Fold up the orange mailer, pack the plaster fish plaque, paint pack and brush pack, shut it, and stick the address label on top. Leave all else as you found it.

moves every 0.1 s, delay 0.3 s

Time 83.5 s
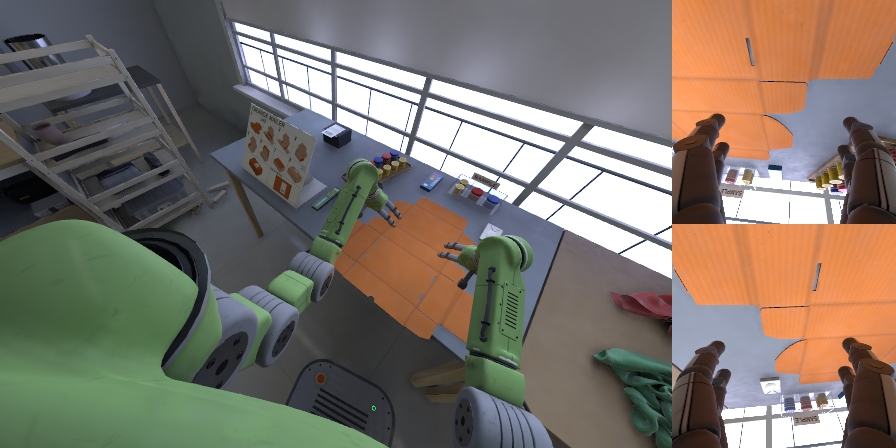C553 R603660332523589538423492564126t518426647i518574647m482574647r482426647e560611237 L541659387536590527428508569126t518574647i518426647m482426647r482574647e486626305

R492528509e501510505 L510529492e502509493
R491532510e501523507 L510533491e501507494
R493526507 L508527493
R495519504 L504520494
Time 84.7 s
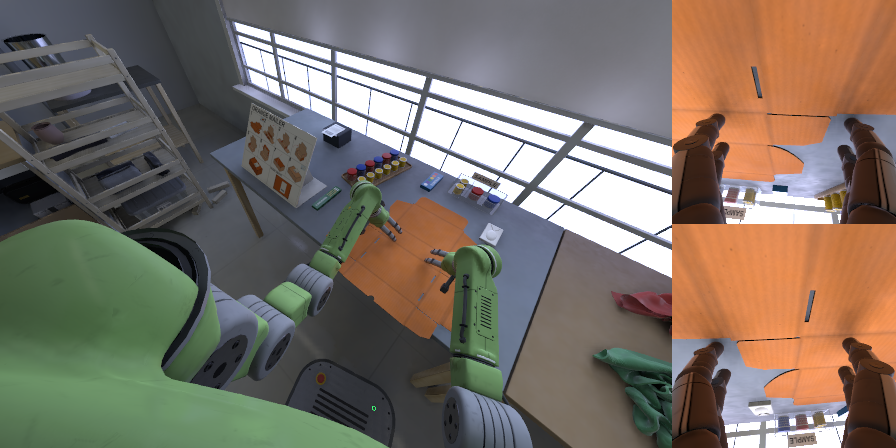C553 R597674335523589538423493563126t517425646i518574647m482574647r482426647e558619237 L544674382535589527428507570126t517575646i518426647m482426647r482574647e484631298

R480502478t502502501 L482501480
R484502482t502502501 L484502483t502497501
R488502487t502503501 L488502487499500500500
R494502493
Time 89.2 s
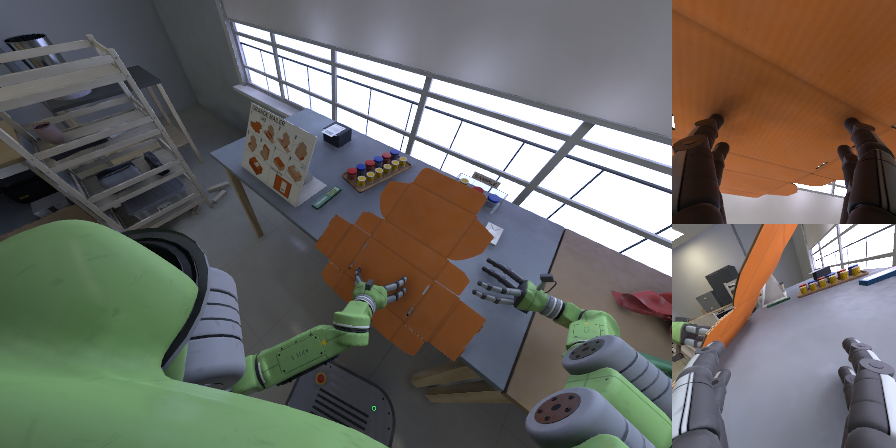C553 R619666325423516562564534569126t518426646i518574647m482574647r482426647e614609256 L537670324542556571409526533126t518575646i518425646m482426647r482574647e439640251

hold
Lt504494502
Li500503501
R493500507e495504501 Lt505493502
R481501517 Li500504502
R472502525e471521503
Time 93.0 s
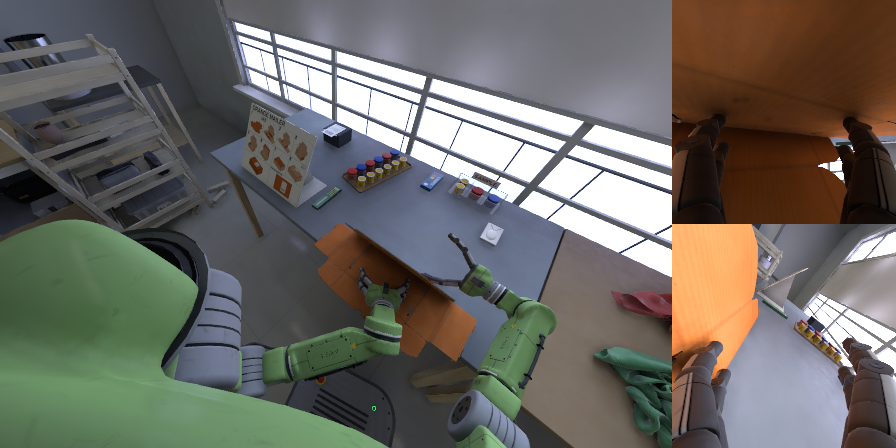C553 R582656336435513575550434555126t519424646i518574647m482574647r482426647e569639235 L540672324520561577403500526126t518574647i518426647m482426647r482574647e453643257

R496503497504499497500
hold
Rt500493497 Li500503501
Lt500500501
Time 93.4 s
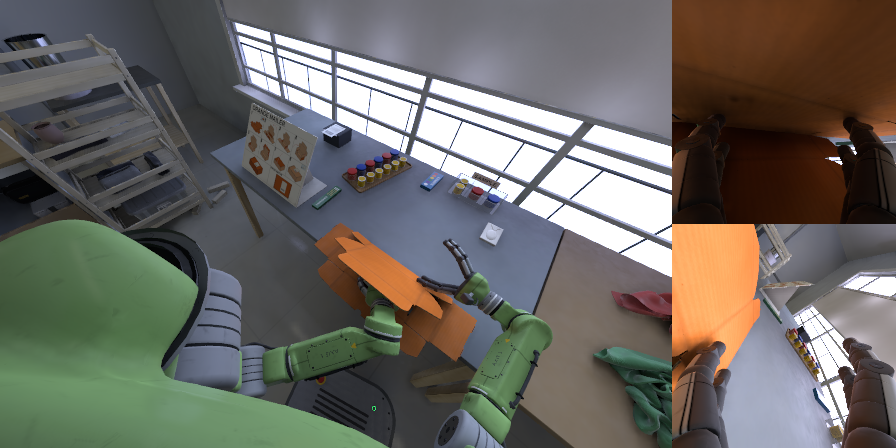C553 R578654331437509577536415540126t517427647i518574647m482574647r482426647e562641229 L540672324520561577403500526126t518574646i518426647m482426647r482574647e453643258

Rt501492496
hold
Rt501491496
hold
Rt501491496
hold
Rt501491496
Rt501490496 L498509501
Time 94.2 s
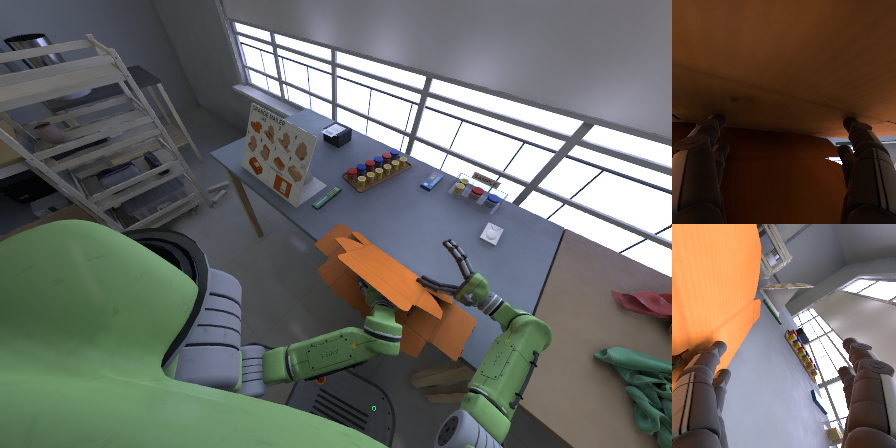C553 R577654331437509577535415538126t518427647i518574647m482574647r482426647e562641229 L540672324520561577403500526126t518574647i518426647m482426647r482574647e453643258

Lt500499499
Rt500490496
Li500503501
hold
Lt500501501
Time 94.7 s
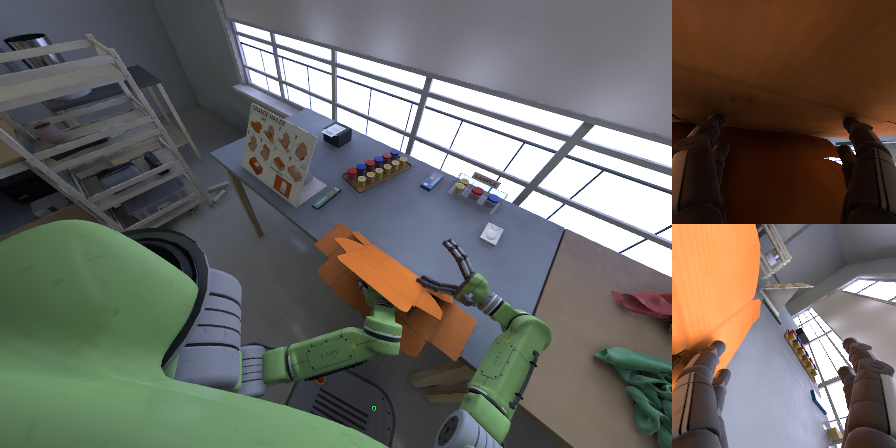C553 R578654331437508577535414538126t519427647i518574647m482574647r482426647e562641229 L540672324520561577403500526126t518574646i518426647m482426647r482574647e453643257

Li500503501
hold
Rt501490495
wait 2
R502504503495500504500
R508505509487500511500 Lt500499500
R515509517478499520500t500491496 Li500503502
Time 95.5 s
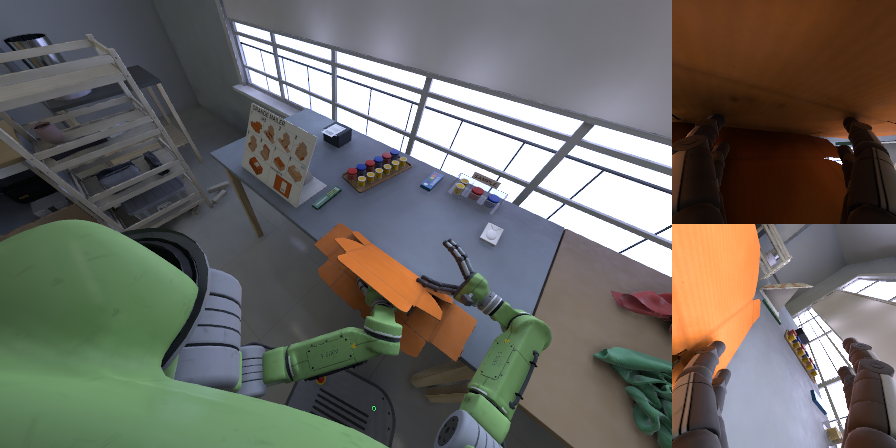C553 R577654331437508577535414538126t519426647i518574647m482574647r482426647e562641229 L540672324520561577403500526126t518574647i518426646m482426647r482574647e453643258

R522513524471499526500 Li500503502
R525518527467500530500t500497499
R525524526465500531500t499500500
R521526522469500527500t500502501
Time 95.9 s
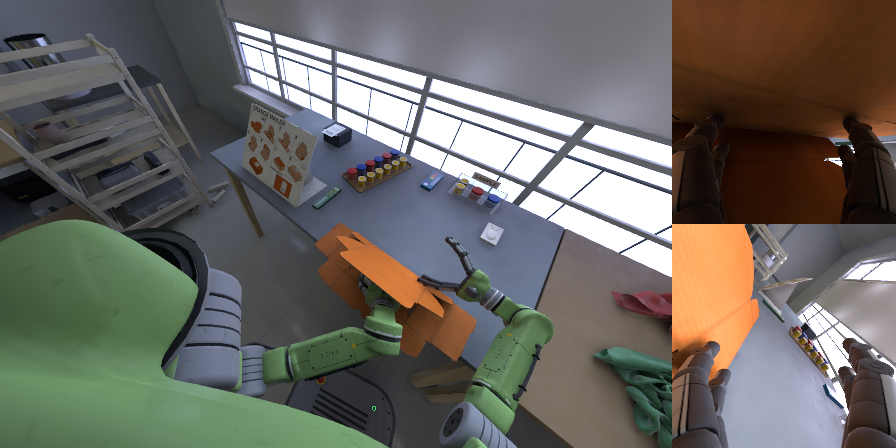C553 R581655334435511575547428551126t519420644i518574647m482574647r482426647e567640234 L540672324520561577403500525126t518574647i518425646m482426647r482574647e453643258

R517522518478500519500t500504502
R512516513487501510500t500505503
R509511509493501505500t500505502 Li500503501
R516504498496501501500
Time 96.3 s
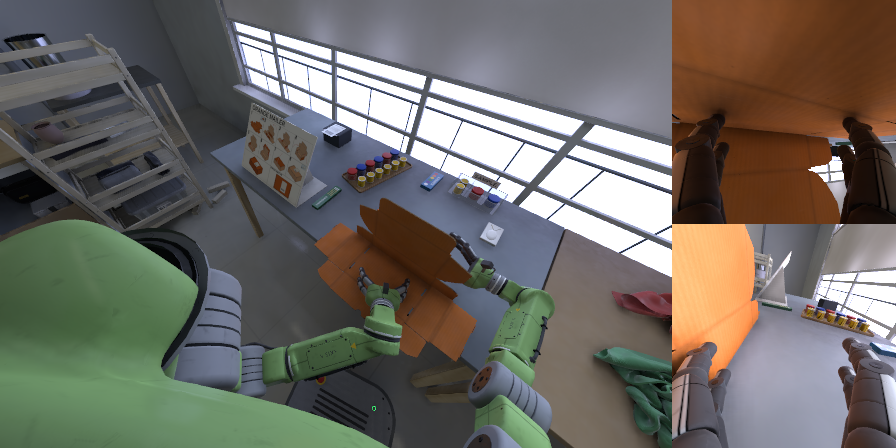C553 R590664345428516568566483573126t518419644i518574647m482574647r482426647e583632250 L540672324520561577403500526126t518574647i518426647m482426647r482574647e453643257

R533496483498500499500 Lt501500499
R545490470497500497500t500501500
R548487464495500495500
R540486464493499491500 L498504500
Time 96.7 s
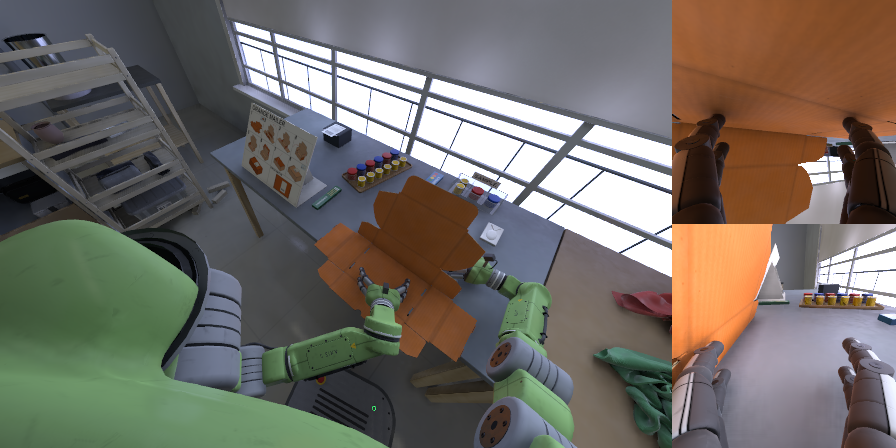C553 R595669348427517566567500574126t519425646i518574647m482574647r482426647e591626258 L540672324520561577403500526126t518574647i518426647m482426647r482574647e453643257

R530484469493498488500 L498496501t500500501
R517482477492497484500 L497489497
R504479484492495481500 L494485491502502502500
R495478488492494480500 L489487481503504499500i500499499
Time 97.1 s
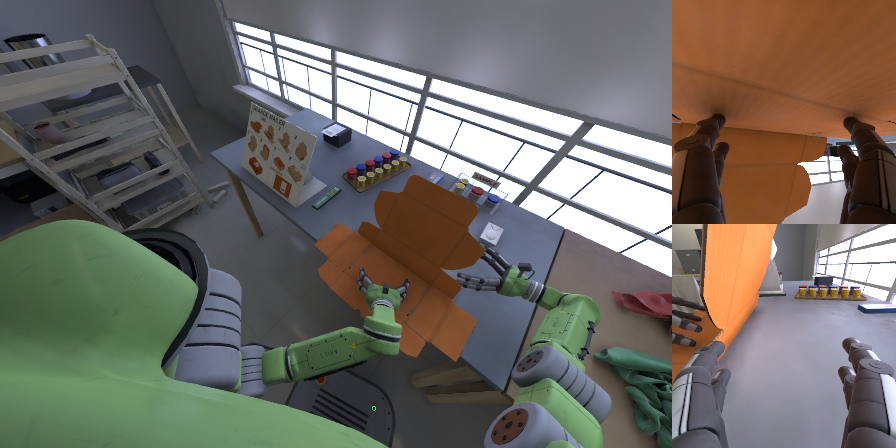C553 R613665335428526565567500574126t519426646i518574647m482574647r482426647e599622253 L539672324520561577403499526126t519574646i518426647m482426647r482574647e452643257

R492478490492494480500 L485492470504506497500i500498499
R493478491492494480500 L483496464504507496500
R494479492492493479500 L482498461505508495500
R494480492492493479500 L485499470504506496500
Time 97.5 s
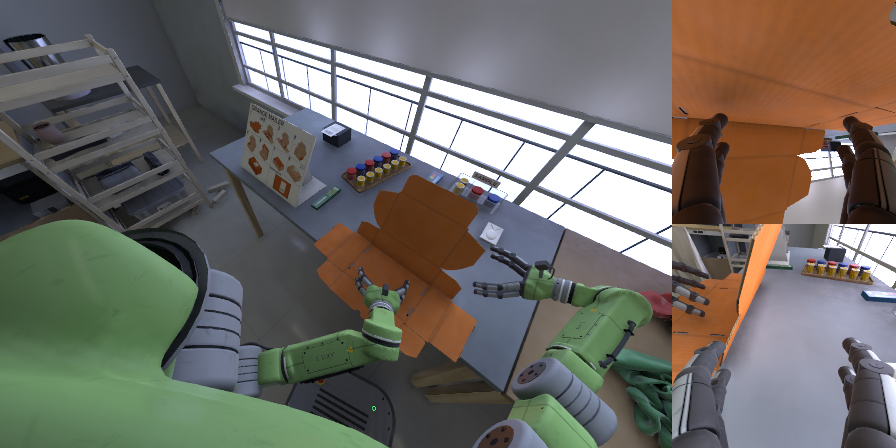C553 R617658326435550557562492578126t519426646i518574647m482574647r482426647e594621248 L537667320521560577404496528126t519574647i518428648m482426647r482574647e449642257

R494480491492493480500 L492500485
R496484493493495485500
R498491496496497492500 L500500499
R499498499499499498500
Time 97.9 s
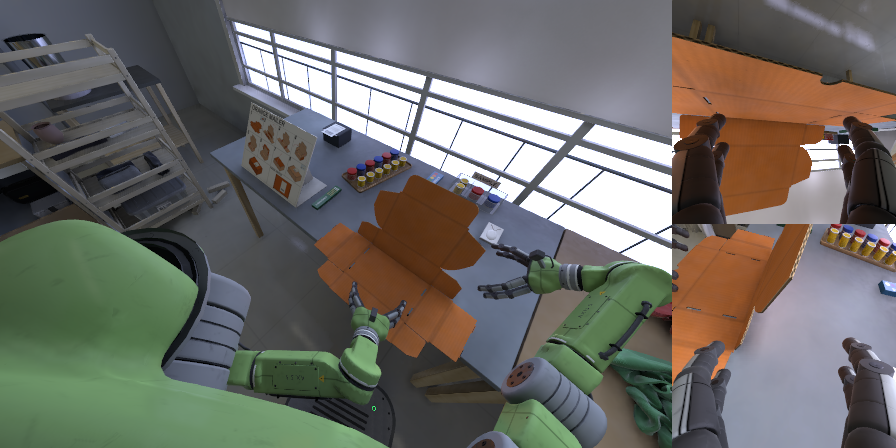C553 R616650323449574544551484585126t519426646i518574647m482574647r482426647e588618248 L531666306532553578407500538126t519574647i518427647m482426647r482574647e435638261

hold
hold
hold
hold
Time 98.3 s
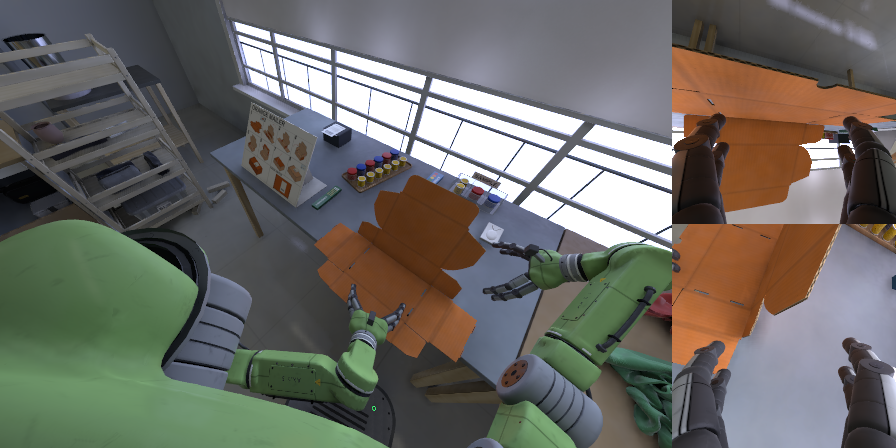C553 R615646321459583538544482588126t519426646i518574647m482574647r482426647e585615248 L531666305532553578407500538126t519574647i518427647m482426647r482574647e434638262

R498499498
hold
hold
hold
B499504496
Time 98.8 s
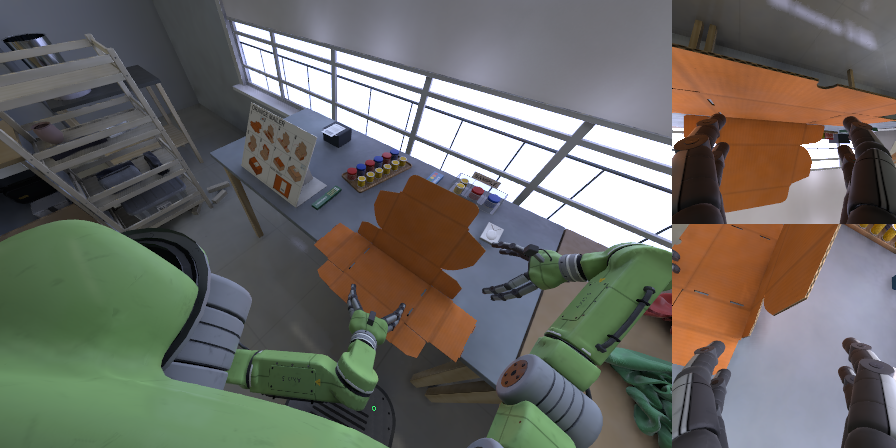C553 R615646321459583538545482588126t519426646i518574647m482574647r482426647e585615248 L531666305532553578407500538126t519574647i518427647m482426647r482574647e434638262

B496513486
B491527470
B488541456
B485552445
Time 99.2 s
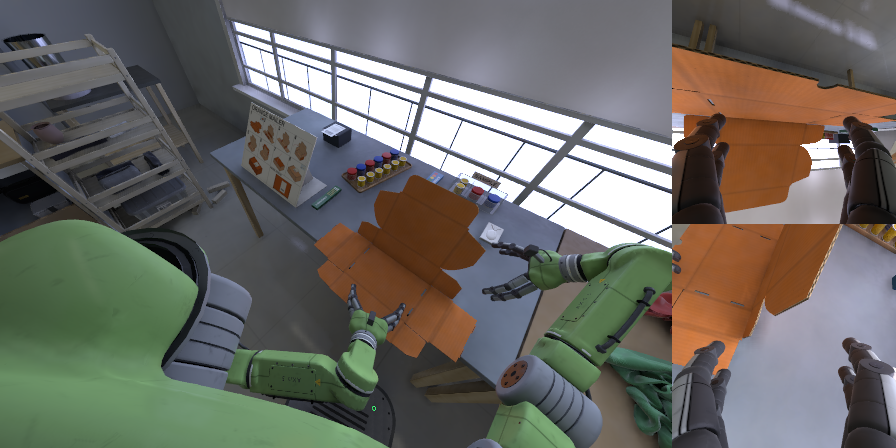C553 R615646320458583538545482588126t519426646i518574647m482574647r482426647e585616248 L530666305532553578407500538126t519574647i518427647m482426647r482574647e433638262

B484558439
B483559437
B484556440
B486549446
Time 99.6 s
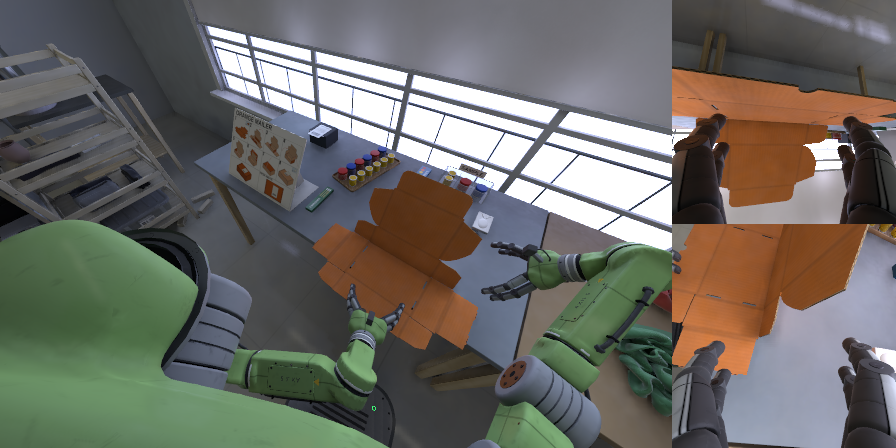C553 R613646321458583538544482588126t519426646i518574647m482574647r482426647e583616249 L529666305532553578407500538126t519574647i518427647m482426647r482574647e432638262

B489538457
B493524472
B497510488
hold
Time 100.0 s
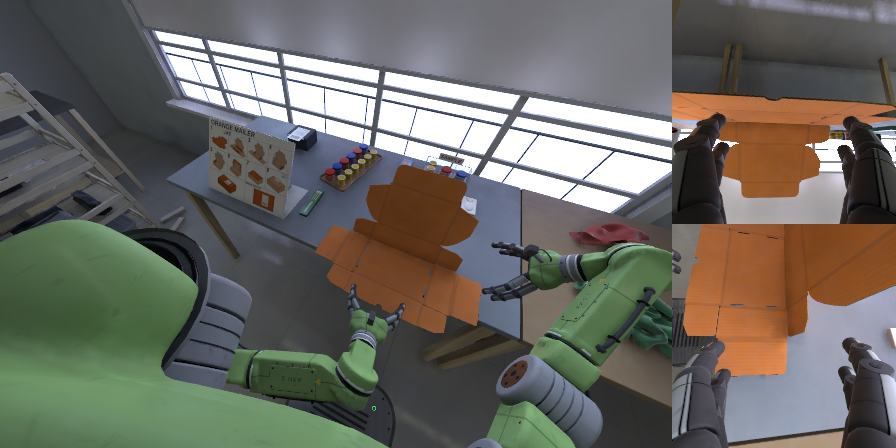C553 R615646321459583538545482588126t519426646i518574647m482574647r482426647e586616248 L531666305532553578407500538126t519574647i518427647m482426647r482574647e435638262

hold
hold
hold
hold
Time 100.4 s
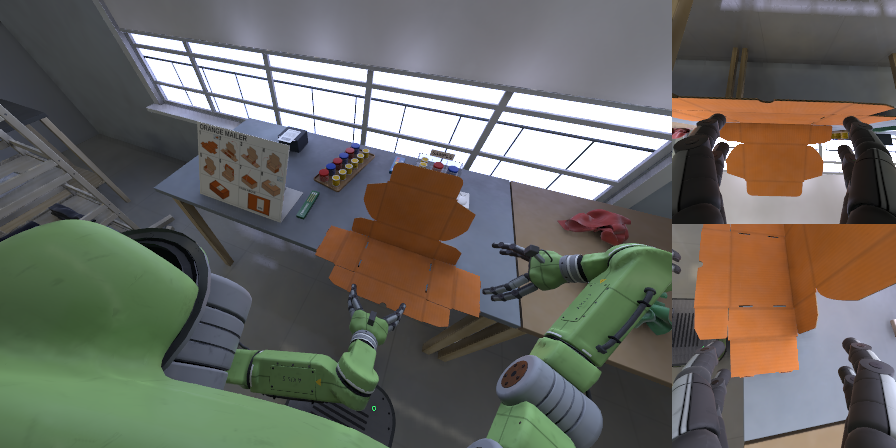C553 R616646320459583538545482588126t519426646i518574647m482574647r482426647e587616248 L532666304532553578408500538126t519574647i518427647m482426647r482574647e436638262

hold
hold
hold
hold
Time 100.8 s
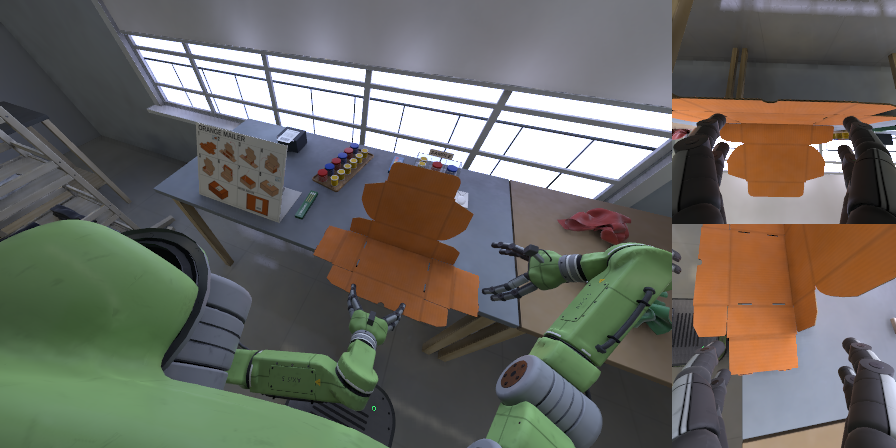C553 R615646320459583538545482588126t519426646i518574647m482574647r482426647e585616248 L531666305532553578407500538126t519574647i518427647m482426647r482574647e434638262

R483505507501490493500
R467510514503480485500
R458513518503475481500
R459512518503475481500 L498501499
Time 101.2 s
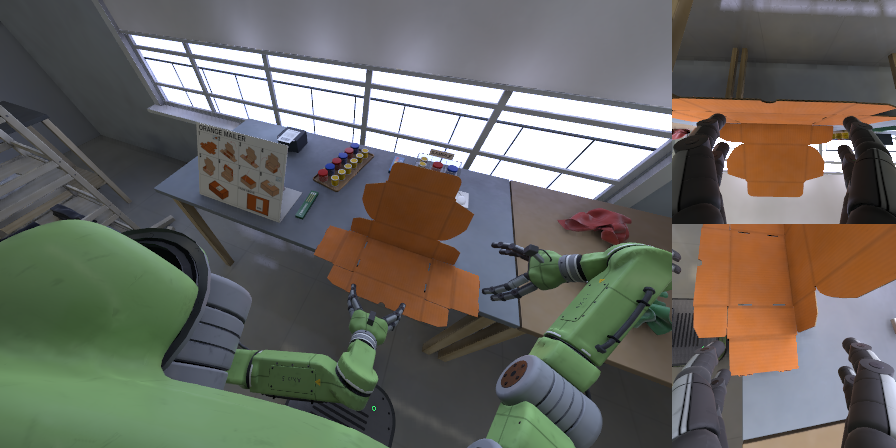C553 R615646320459583538545482588126t519426646i518574647m482574647r482426647e585616248 L531666305532553578407500538126t519574647i518427647m482426647r482574647e434638262

R459513517503475482500 L497509496
R460513517503475483500 L497518493
R460513517502474483500 L496523491
R461512517501474484500 L496523491500501500500
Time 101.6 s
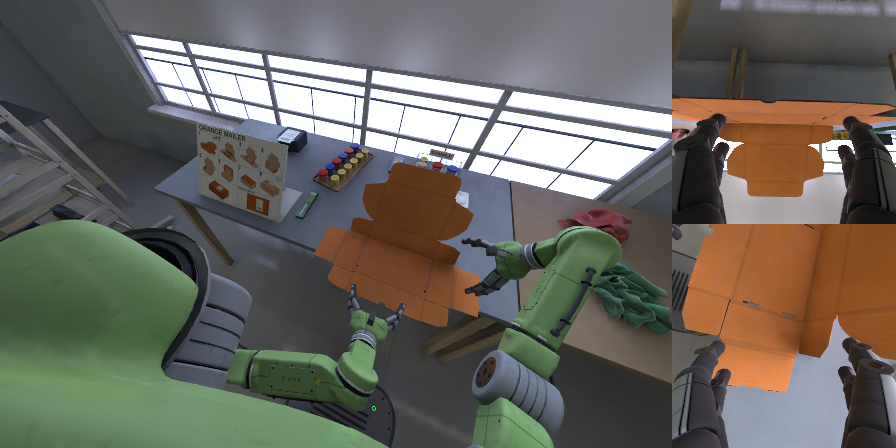C553 R601651327469590529509472596126t519426646i518574647m482574647r482426647e577621251 L531666304532553578407500538126t519574647i518427647m482426647r482574647e434638262

R463511516499473488500e485507516 L497523492e498499503
R466509515495473491500 L497524494e501501503
R469508515492472494500 L499524497e502503501
R470507515490472495500 L501524500e503505499
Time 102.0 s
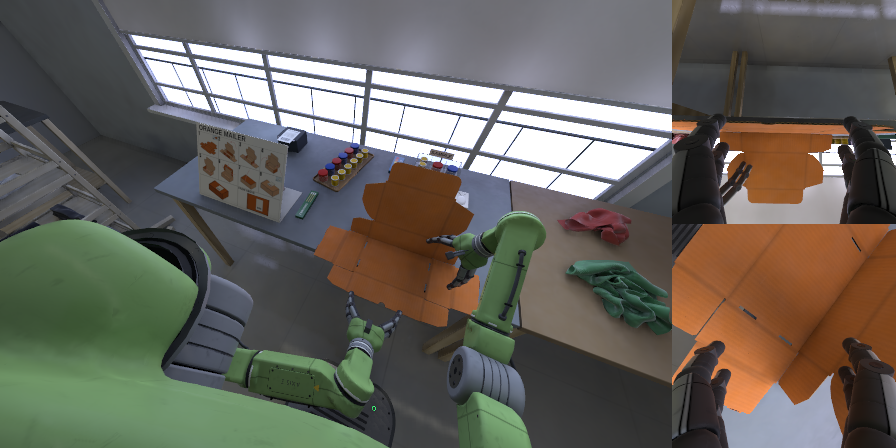C553 R584657334482596523467473590126t519426646i518574647m482574647r482426647e567626254 L529675301532553578408500538126t519574647i518427647m482426647r482574647e433638264

R470506515490471496500e489479531 L502519505
R470508514490472496500e487476529 L504514510e503503493
R473510512491476496500e487480526 L507507515e504504489
R479516508493480496500 L507504518
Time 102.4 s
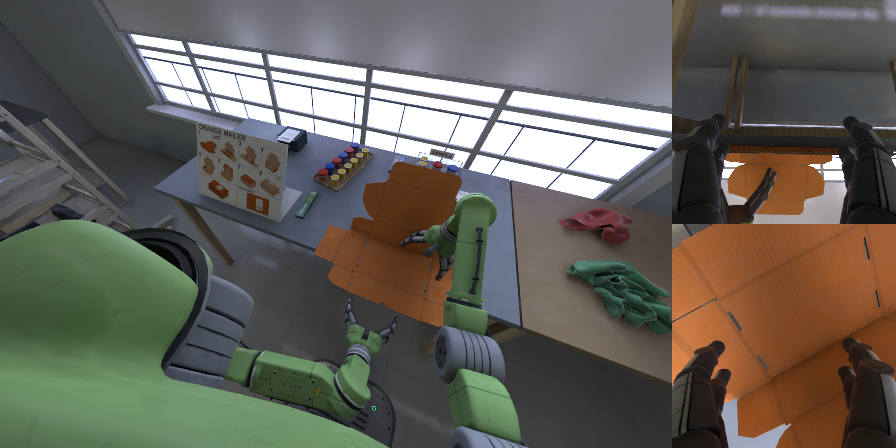C553 R571661340486599506431486571126t519426646i518574647m482574647r482426647e563623265 L529684300533553578408500539126t519574647i518427647m482426647r482574647e434639264

R487520505497488498500 L505499513
R495525502499495499500
R499524500500499500500 L501499499
R500519499 L501498499
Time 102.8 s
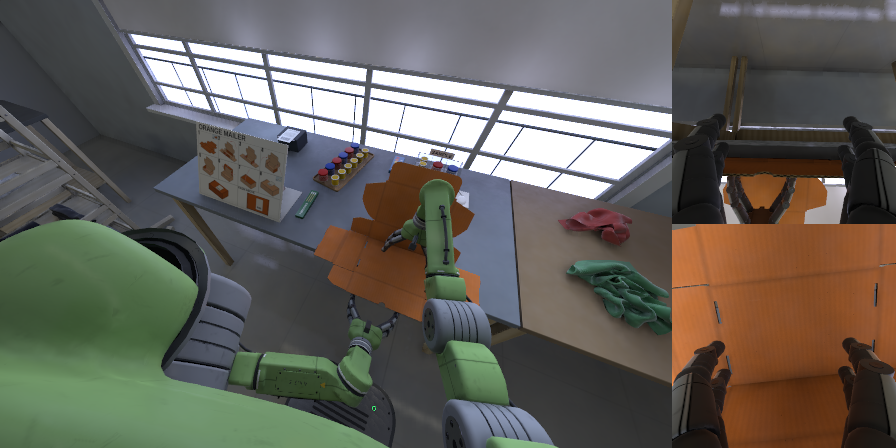C553 R560666345493599488410499543126t519426646i518574647m482574647r482426647e558616276 L532689306533553578408500539126t519574647i518427647m482426647r482574647e436640260

R500511498 L501487500
L501476502
L502472504499500500500
Rr500502501 L503471506499500501500
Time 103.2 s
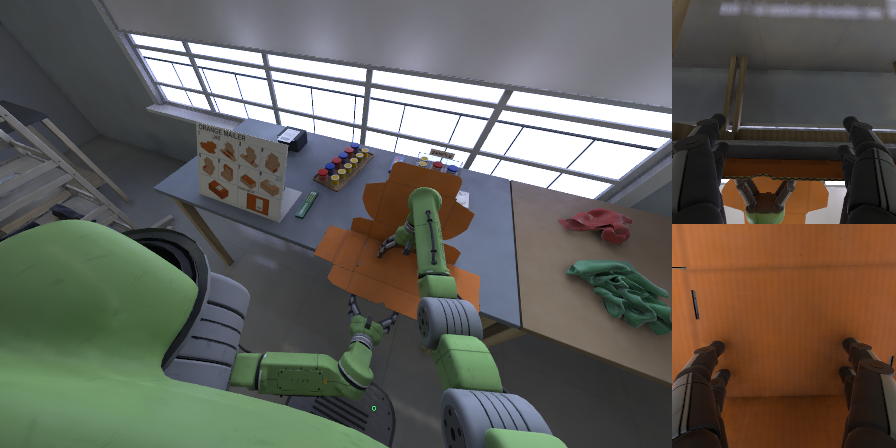C553 R559675346495599487408500539126t519426646i518574647m482575646r482425646e557619277 L532688308533553578408500539126t519574647i518427647m482426647r482574647e436640260

L505472509499500501500
Rm500499501r500503502 L507473514498500501500
Rt500500501 L509476520495500502500
Rm500498501r500504501 L511479524493500503500
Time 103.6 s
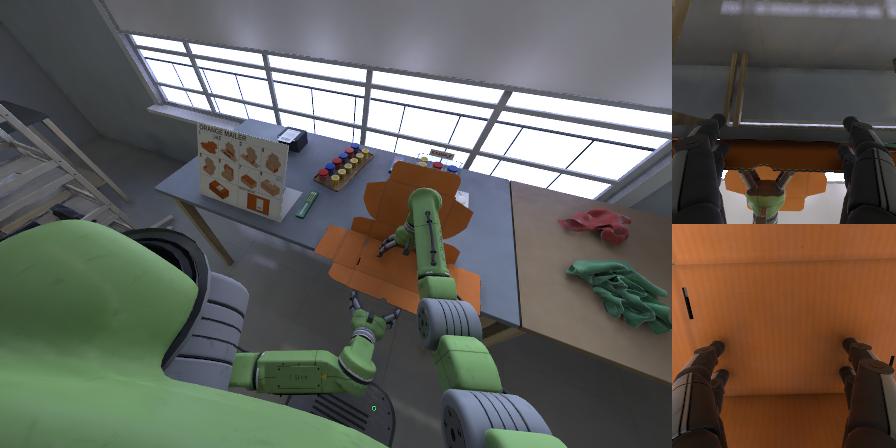C553 R559674347495599489408500539126t519426646i518574647m482575646r482424646e557620278 L533678310533554577408500539126t519574647i518427647m482426646r482574647e436639259

Rr500504501 L513484526492499504500
L514489527491499504500
Rr500504502 L513495526491500504500r500499501
L512500525491499503500m500501501r500498501
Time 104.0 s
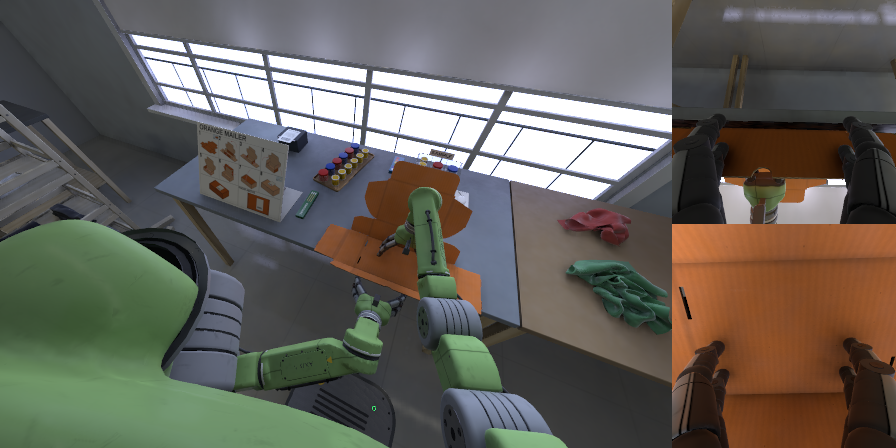C553 R559674347495599489408500539126t519426647i518574646m482575646r482425646e557619278 L535669316531560574408500539126t519574647i518427647m482425646r482575646e441639256

Rm500497501r500505502 L510504522492499503500m500502501
L508505518493500503500
L506507513493500503500m500503501
Rm500496501r500505502 L505507510493499503500r500498501
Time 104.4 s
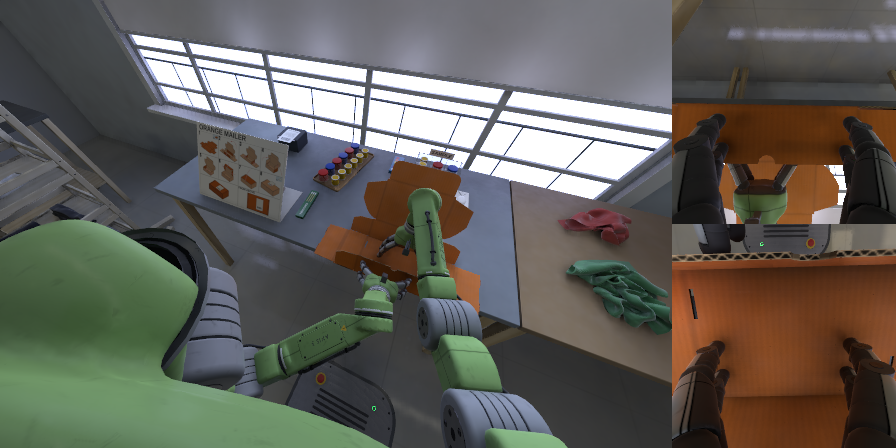C553 R559675347495599488408500539126t519426647i518574646m482575646r482425646e557620277 L540667326528570566408500539126t519574647i518427647m482424646r482575646e453640256

Rm500496502 Lm500503501r500497501
Rr500506502 L502503503498500501500
Rm500495502 Lm500504502
Li500499500
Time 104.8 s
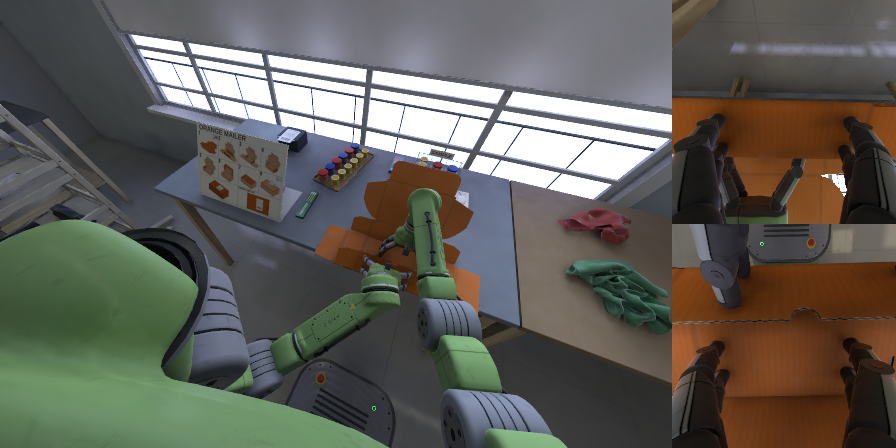C553 R559675347495599489408500539126t519426647i518574647m482575646r482425646e557620277 L542669331525577559408500539126t519574647i518427647m482425646r482575646e461640259

Rr500506503 Lt499500500m500504502r500496501
Rm500494502 Lm500505501
Rr500507503
Lr500495502
Rm500494503 L501503502m500505502
Lt500499500i500501500
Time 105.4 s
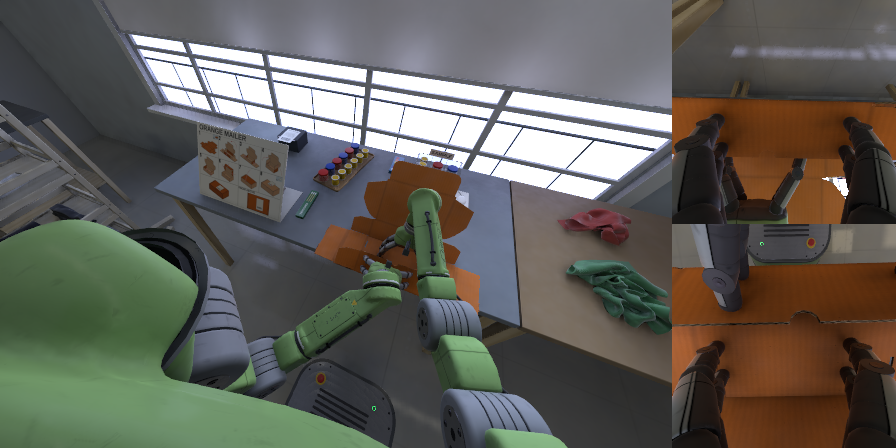C553 R559675347495599489408500539126t519426647i518574647m482575646r482425646e557620278 L542669331525578557408500539126t518574647i518425647m482425646r482575646e462639259

Rm500493503r500508503 Lm500506503
hold
Lr500494503
Lm500507503
Rm500492503
hold
Rr500509503
Lr500494502
L501503501r500493502
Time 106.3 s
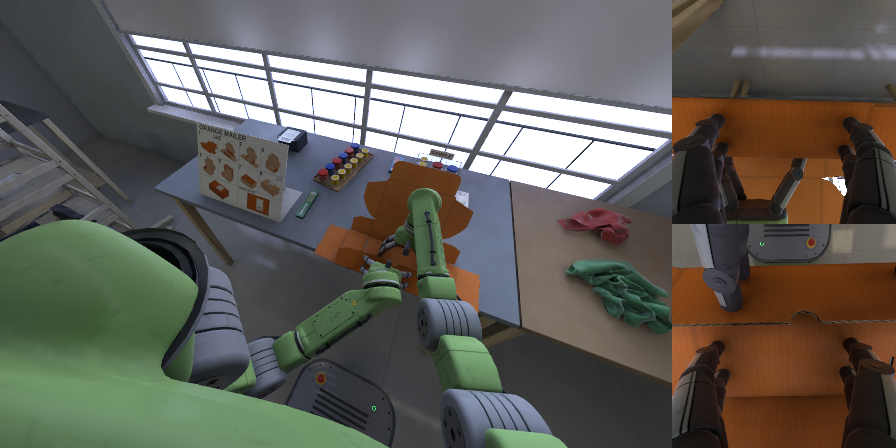C553 R559675347495599489408500539126t519426647i518574647m482575646r482425646e557620278 L542669332524578557408500539126t518574647i518426646m482425646r482575646e462639260

Rm500491503 L499499497503500499500m500508502
L497495491505500498500
R500507496501500500500 L493492485501500500500m500506502r500495502
R499507495503500499500m500491503r500510503 L489490480495500503500r500498501
R499507495504500498500m500491503 L487491479491499504500t500501500m500501501
R499507495504500498500m500491503 L487493480489499505500m500499500r500501500
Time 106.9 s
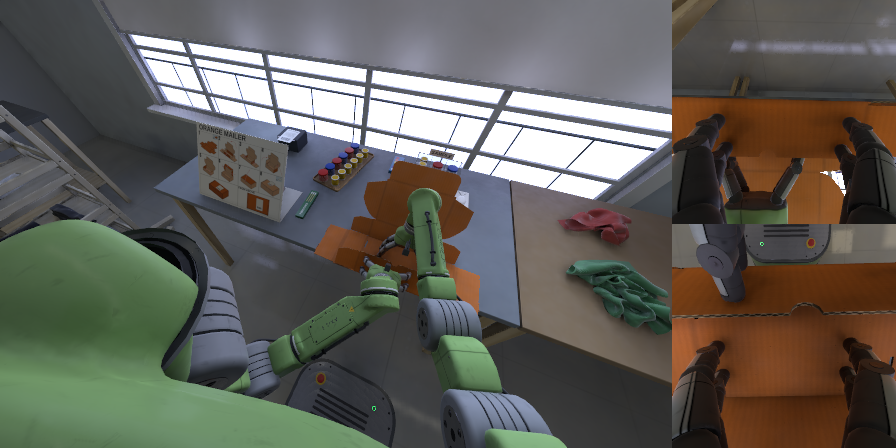C553 R559675346495599489408500539126t519426647i518574647m482575646r482425646e557620277 L541667329526575561408500539126t518573647i518426646m482430648r482570648e459639258

R499507495504500498500e499506493 L488497483490500504500m500498500r500504499e501498500
R499507495504500498500e498512487 L488497488490499503500r500504498e500500500
R499507495503500499500r500510503 L481486503482496500500m500498499r500503499e513492504
Rm500491503r500509503 L474472518473493497500m500498499r500502499
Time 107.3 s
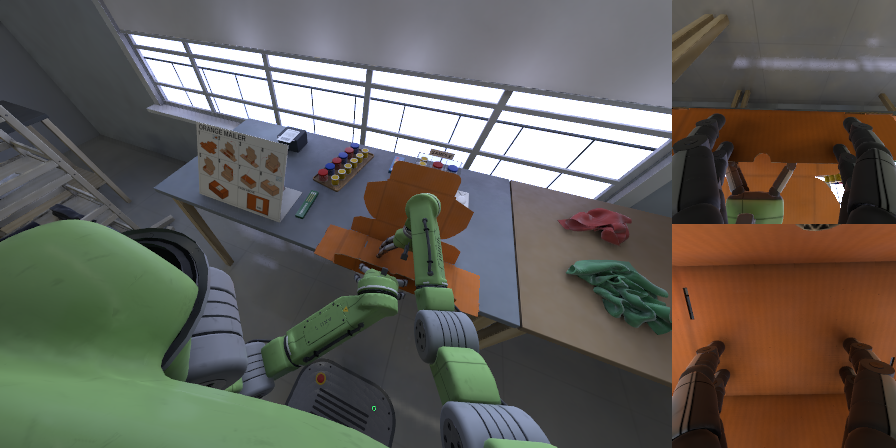C553 R559675346499600497408500539126t519426647i518574646m482575646r482426646e556624273 L536664320521583551408500539126t518574647i518426646m482430648r482570648e457637257

L471466529470490494500m500498499
Rt500502499r500507503 L469472533471488493500
Rm500494502 L469481537474484491500
Rt500502500r500506503 L469491539478479490500
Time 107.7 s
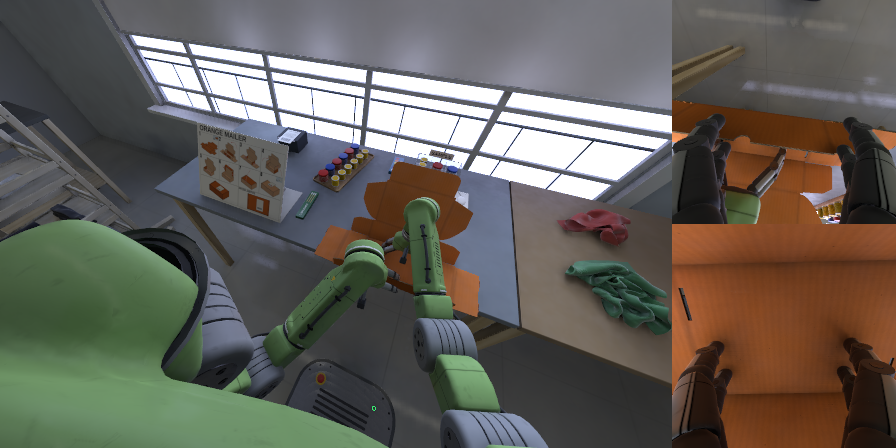C553 R559676346500600501408500539126t518425647i518575646m482572647r482428647e555626270 L527658323522594527406513531126t518575647i518426646m482427647r482573647e461635259

L470499540480476489500
Ri500499501m500495502 L470503541481475489500
Rr500505502 L470505542481475490500
Rm500496502 L470505541482475490500
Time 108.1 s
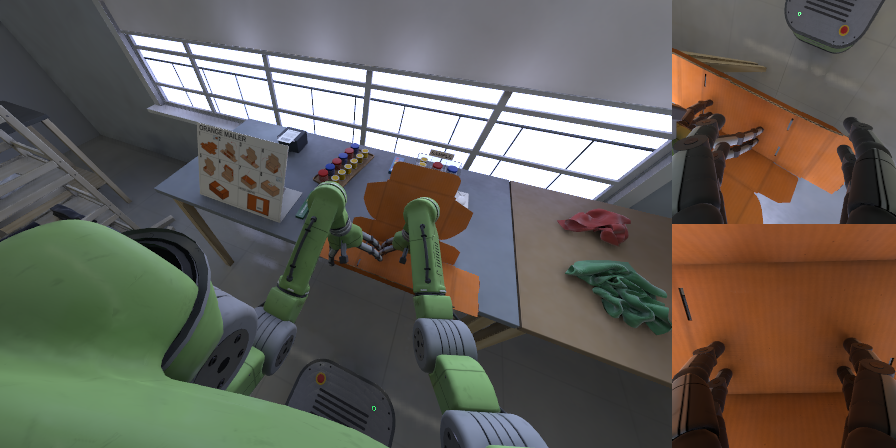C553 R559676346501600501408500539126t518426646i518574646m482572647r482428647e555626269 L514651337532595499405532499126t518575647i518426646m482427647r482574647e468623270

Rt500501501i500499500r500504501 L472506538482475490500
L475508534481475489500
Rm500497501 L483513523479478488500
Rr500504501 L490517512478480486500
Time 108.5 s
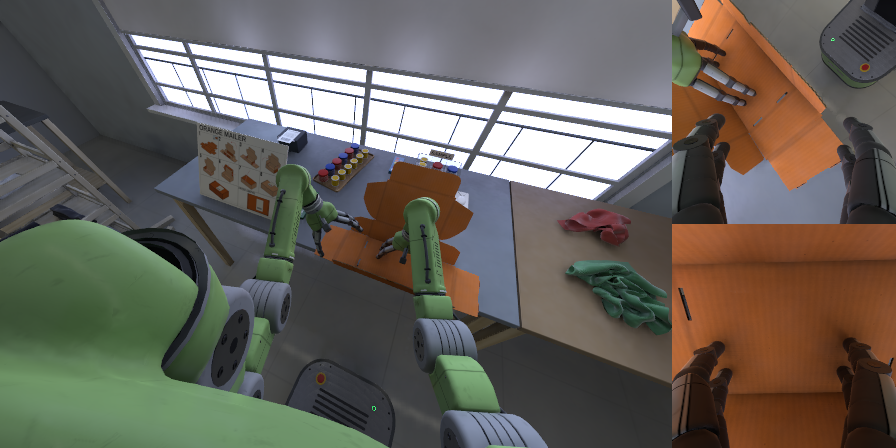C553 R559676346501600501408500539126t518426646i518574647m482572647r482428648e555626269 L502653354549586488419540457126t518575647i518426646m482427647r482574647e465616285

Rt501501501m500498501r500503501 L496521503477482485500
L499522499477483485500
Rm500498500 L500523497477483484500e490511508
Rm500499500 L500523497477483484500e490512507
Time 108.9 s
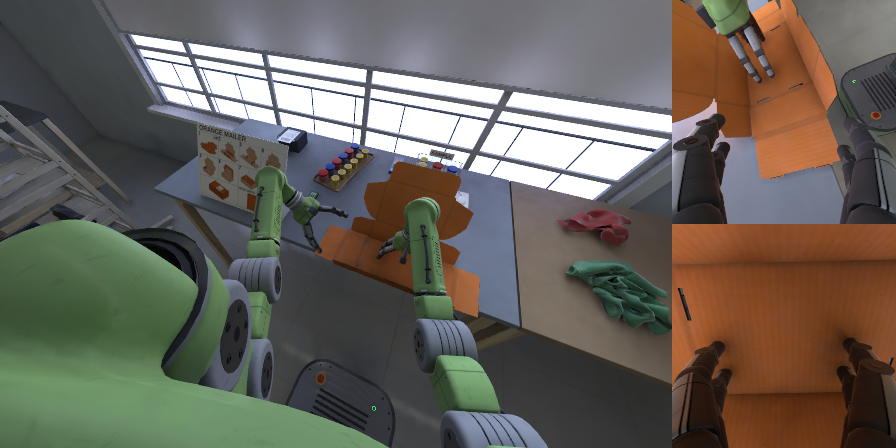C553 R559676346500600501408500539126t518426646i518574647m482572647r482427647e555626269 L496658362569570482446534423126t518575647i518426646m482427647r482574647e460613296

Rr500502501e500502499 L500523496477484484500e490517505
Rt500501500e500500499 L500520497478485485500e492518503
L500513497486490490500
Rm500500501r500502501
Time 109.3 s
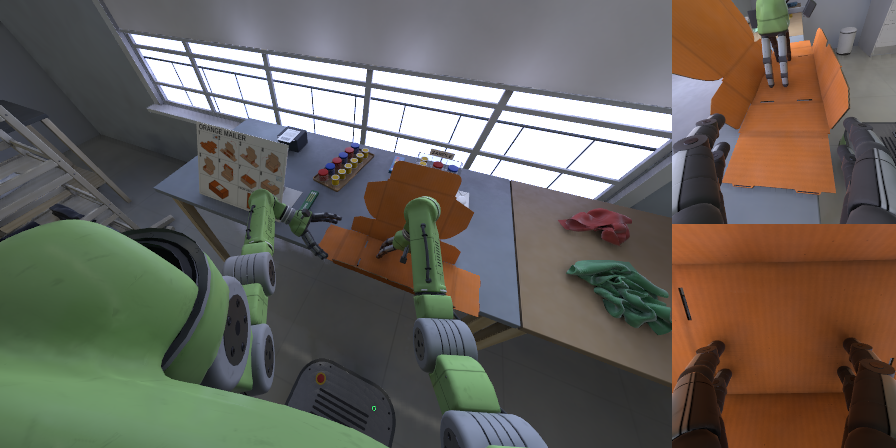C553 R559675346501600501408500539126t519426647i518574646m482572647r482427647e555626269 L496666362588544481472514405126t518575647i518426646m482427647r482574647e455616300

L501500499
Rm500501500r500501501
hold
hold
